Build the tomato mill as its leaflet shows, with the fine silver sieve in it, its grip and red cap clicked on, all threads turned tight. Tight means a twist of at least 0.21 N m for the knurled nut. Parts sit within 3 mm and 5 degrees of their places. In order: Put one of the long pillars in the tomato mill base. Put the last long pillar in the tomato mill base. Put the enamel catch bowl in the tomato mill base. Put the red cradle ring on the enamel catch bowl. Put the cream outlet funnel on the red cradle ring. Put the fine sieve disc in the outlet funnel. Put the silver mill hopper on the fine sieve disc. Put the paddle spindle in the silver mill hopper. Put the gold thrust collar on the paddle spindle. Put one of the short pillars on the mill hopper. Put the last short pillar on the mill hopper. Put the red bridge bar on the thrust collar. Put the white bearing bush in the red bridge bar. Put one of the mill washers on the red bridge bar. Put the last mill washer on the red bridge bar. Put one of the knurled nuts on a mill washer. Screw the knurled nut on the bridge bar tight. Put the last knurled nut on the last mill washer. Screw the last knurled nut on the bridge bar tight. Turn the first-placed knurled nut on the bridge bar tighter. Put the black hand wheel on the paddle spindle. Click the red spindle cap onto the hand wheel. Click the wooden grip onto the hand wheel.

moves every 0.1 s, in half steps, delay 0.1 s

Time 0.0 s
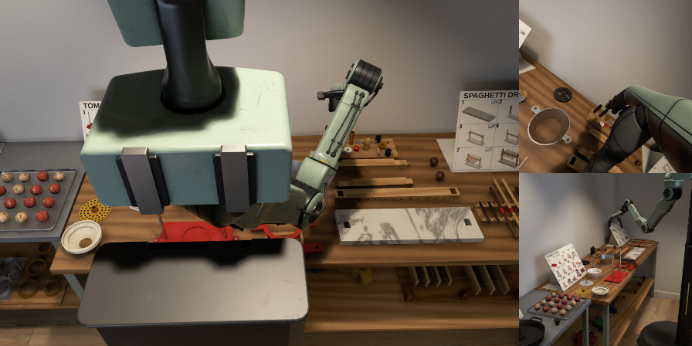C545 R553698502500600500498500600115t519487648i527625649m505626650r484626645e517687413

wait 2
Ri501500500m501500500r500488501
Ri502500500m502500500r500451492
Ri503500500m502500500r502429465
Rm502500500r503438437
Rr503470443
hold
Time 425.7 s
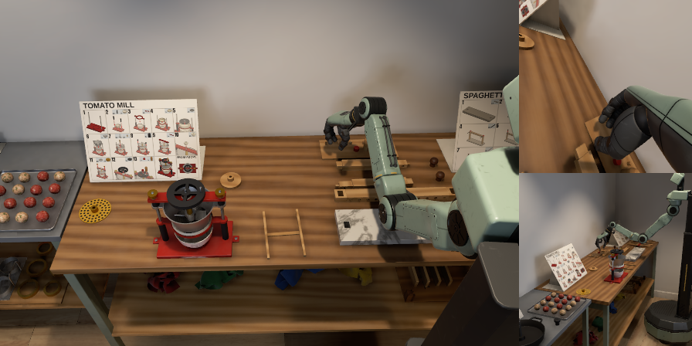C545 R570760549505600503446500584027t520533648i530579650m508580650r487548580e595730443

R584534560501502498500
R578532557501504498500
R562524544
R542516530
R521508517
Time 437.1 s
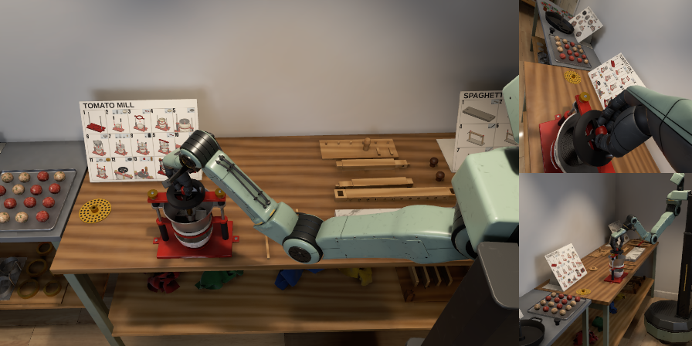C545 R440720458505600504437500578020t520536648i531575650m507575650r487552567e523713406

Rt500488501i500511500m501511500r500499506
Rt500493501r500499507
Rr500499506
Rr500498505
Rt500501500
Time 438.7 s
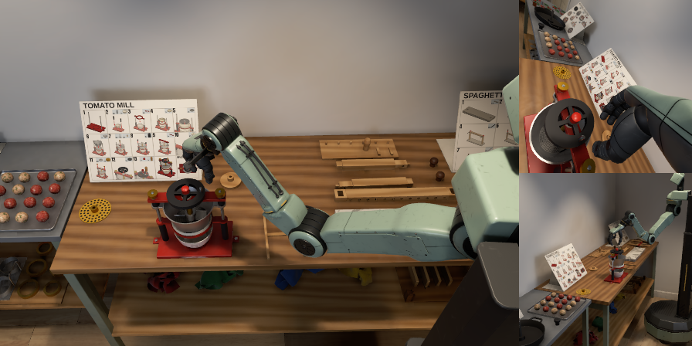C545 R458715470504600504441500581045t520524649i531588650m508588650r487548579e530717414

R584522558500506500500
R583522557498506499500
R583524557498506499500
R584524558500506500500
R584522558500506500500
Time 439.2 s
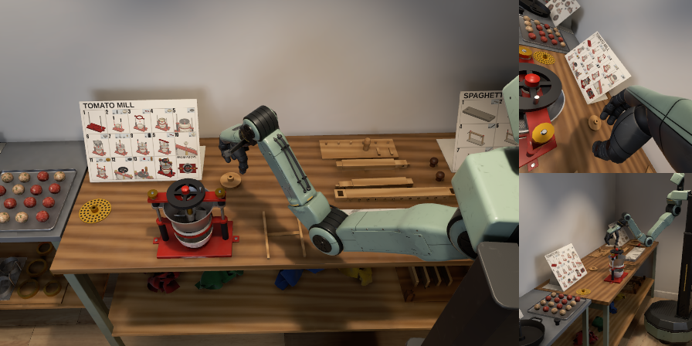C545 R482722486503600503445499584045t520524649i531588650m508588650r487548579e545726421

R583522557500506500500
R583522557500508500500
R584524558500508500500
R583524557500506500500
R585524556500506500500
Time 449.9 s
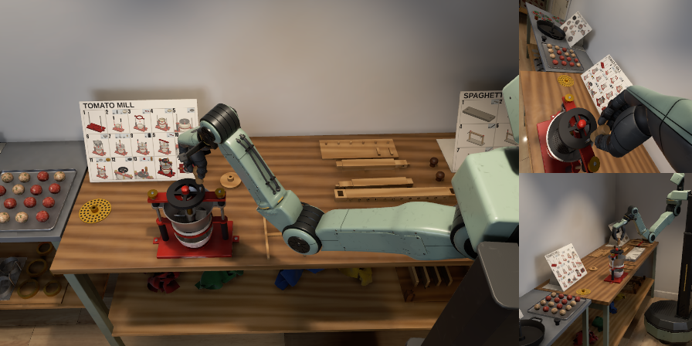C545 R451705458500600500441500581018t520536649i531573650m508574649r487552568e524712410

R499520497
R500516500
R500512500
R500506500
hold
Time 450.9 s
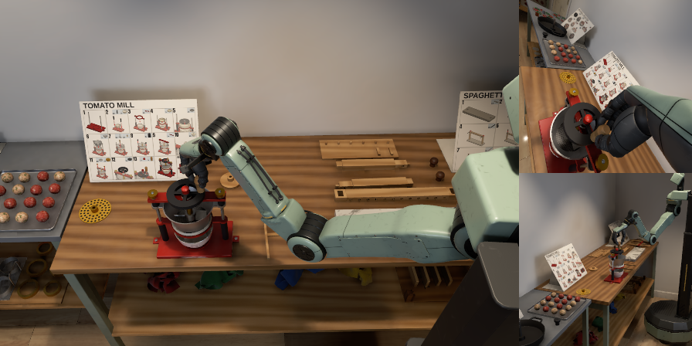C545 R451713457500600500441500581018t519536649i531572650m508574649r487552568e527717409

R506510500501500509500
R506510500501500509500
R506510500499500508500t501518495m499491496
R504514500499500508500t501520494i498491497m499490496
R502516501500500506500t502522493i498490496m499489495
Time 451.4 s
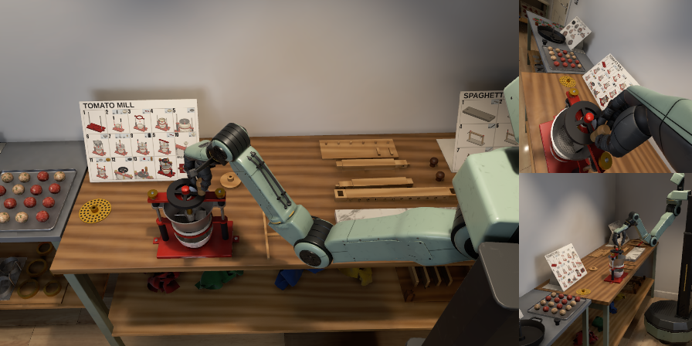C545 R453714458491600500442495581017t519536649i531572650m508573649r487552568e532722408

R502516501499500504500t502523492
R502520501499500502500
R499522502499500502500
R497522501
hold
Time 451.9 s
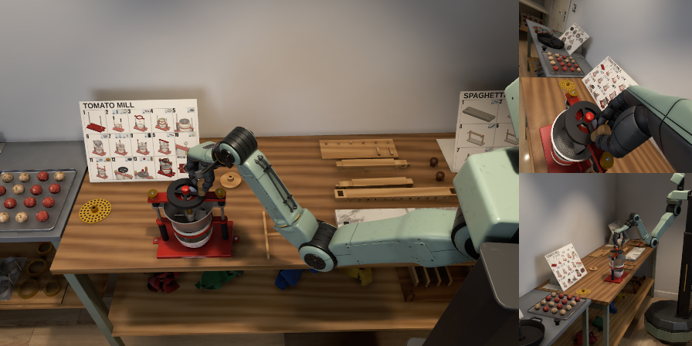C545 R453715458486599500442492581017t519536648i531571649m508573649r487552568e534724408

hold
hold
R496512500498500495500
R494506500499500491500
R491498501501500487500
R489492500500500485500
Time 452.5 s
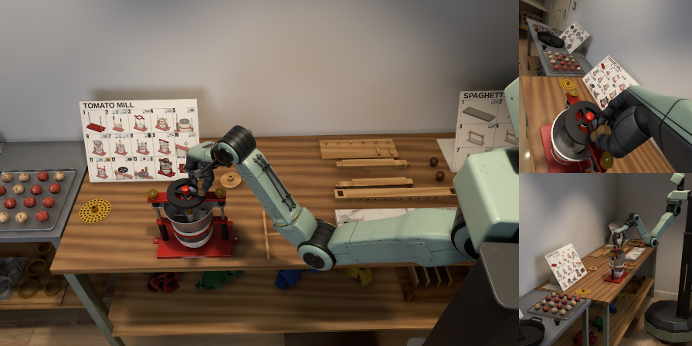C545 R453715458488599500442493581017t519536648i531571649m508573649r487552568e533723408

R489488500500500485500
R494486500501500487500t502516496i499493498m500492497r500500499
R498488499500500494500
hold
Rt502517495m500491496
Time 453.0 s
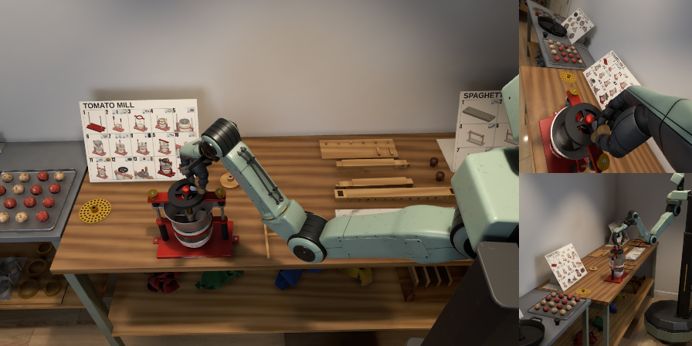C545 R451712458500600500442500581017t519536648i531572650m508573649r487552567e527716409

Rt502519494i498491497m500490495
R500498500t502523493i498489497m500488495
R501502503500496500500i498489496
R500508504500492500500t501519494i498491497m499490496
R501508503500494500500t501516496i498493498m499492497
hold
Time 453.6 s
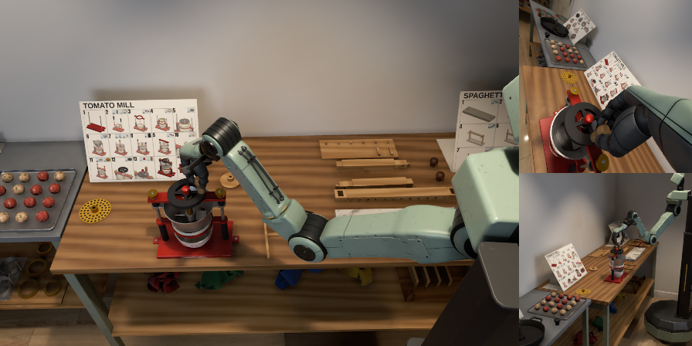C545 R451713458500600500439500579017t519536649i531571650m508573649r487552567e528717410

hold
hold
Rt501513496i499495498m500494497
Rt500504499i500498499m500498499
Rt500499500i500501500m500501500
hold
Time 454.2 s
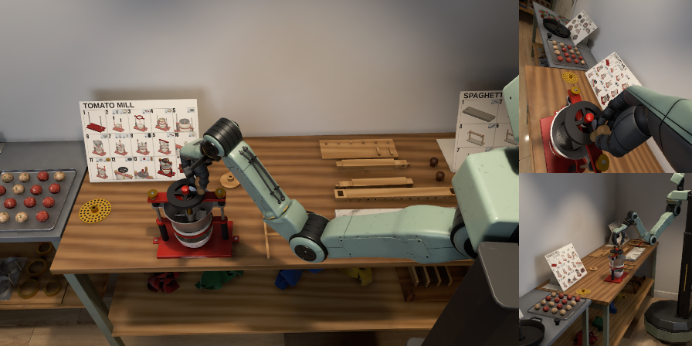C545 R451713458500600500438500579018t519535649i531571650m508573649r487552567e528717410

Ri500501500m500501500
Rt500499500i500501500m500501500
Rt500497500i500504500m500503500
Rt501494499i500510500m500508500r500498504
Rt501492499i500512500m500511500r500497507
Rt501491500i500512500m500512501r500497508
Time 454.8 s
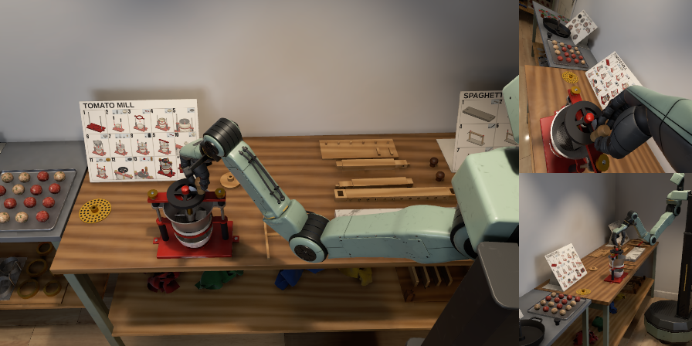C545 R451714458500600500438500579030t519530649i531579650m508580649r487551569e528717410

Rt500495500m500507500r500499507
Rm500503500r500500506
Rr500500504
hold
R500496500r500500501
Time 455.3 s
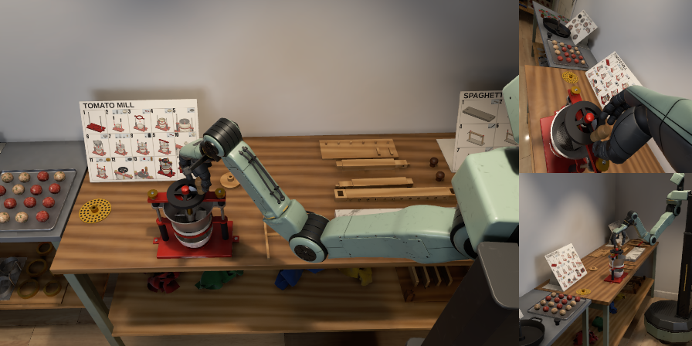C545 R451714458500600500438500579045t520524649i531588650m508588649r487549579e528717410

R500476500
R501456503
R500450517
R500456537
R499470566
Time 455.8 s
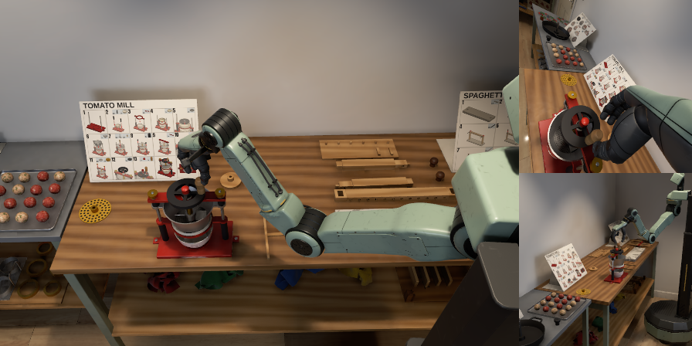C545 R451704461500600500439500579046t520524648i531588650m508588649r487549579e524710414

R497484592
R499490603
R499492599
R500492575
R499494549
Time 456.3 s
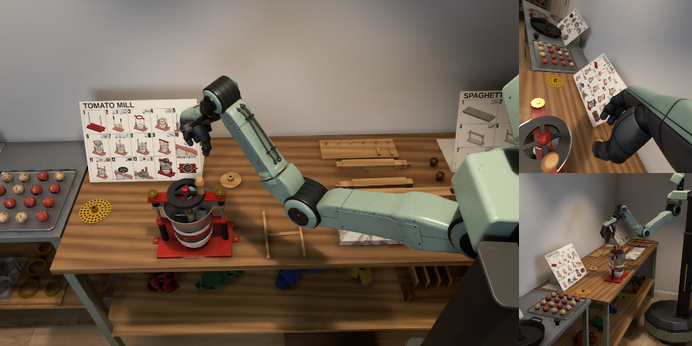C545 R451700486501600499439501579046t519524648i531588650m508588649r487549579e526698428

R500496526
R500498511
hold
hold
hold
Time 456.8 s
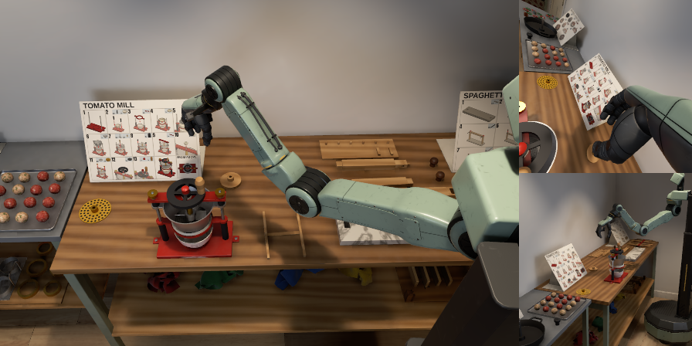C545 R451700491500600500438500579046t519524648i531588650m508588649r487549579e526697429

hold
hold
hold
hold
hold
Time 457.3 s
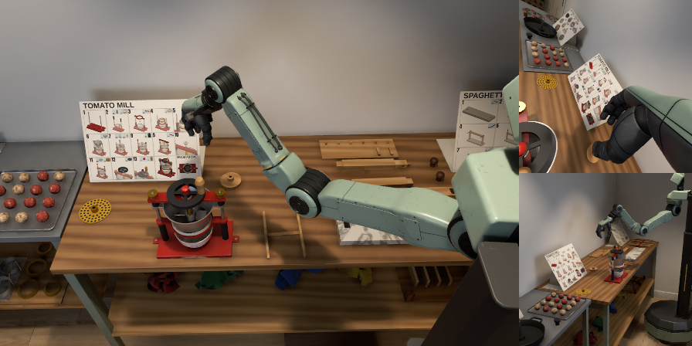C545 R451700491500600500439500579046t519524648i531588650m508588649r487549579e526697429

hold
hold
hold
hold
hold
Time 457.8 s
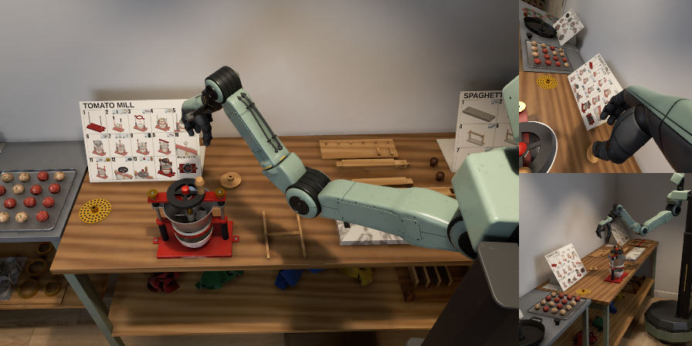C545 R451700491500600500439500579046t519524648i531588650m508588649r487549579e526697429

done
